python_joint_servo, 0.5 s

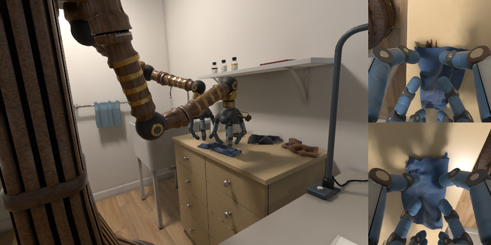R joints -46 17 41 101 -6 -109 -139, 633 -100 214, 7 11 -99, -79 62 1, 52, tips 0 -36 179, 36 0 179, 0 36 179, -36 0 179. L joints 37 69 -110 101 66 -70 -57, 605 73 212, 1 -10 -100, 60 79 -7, 52, tips 0 36 179, 36 0 179, 0 -36 179, -36 0 179. Torso joints 464. Base. Camera 0 -781 494, 48 86 -18, 86 -50 -7
right.servo_j([-0.795, 0.304, 0.724, 1.755, -0.101, -1.901, -2.428])
right.gripper.move(0.052)
right.move_thumb(0.000, -0.036, 0.179)
right.move_index(0.036, 0.000, 0.179)
right.move_middle(0.000, 0.036, 0.179)
right.move_ring(-0.036, 0.000, 0.179)
left.servo_j([0.650, 1.211, -1.927, 1.764, 1.156, -1.220, -0.990])
left.gripper.move(0.052)
left.move_thumb(0.000, 0.036, 0.179)
left.move_index(0.036, 0.000, 0.179)
left.move_middle(0.000, -0.036, 0.179)
left.move_ring(-0.036, 0.000, 0.179)
torso.move(0.464)
base.move(0.000, 0.000, 0.000)

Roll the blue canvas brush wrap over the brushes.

right.servo_j([-0.799, 0.286, 0.725, 1.772, -0.084, -1.905, -2.429])
right.move_index(0.035, 0.000, 0.179)
right.move_ring(-0.035, 0.000, 0.179)
left.servo_j([0.638, 1.208, -1.921, 1.759, 1.155, -1.223, -0.983])
left.move_ring(-0.036, 0.001, 0.179)
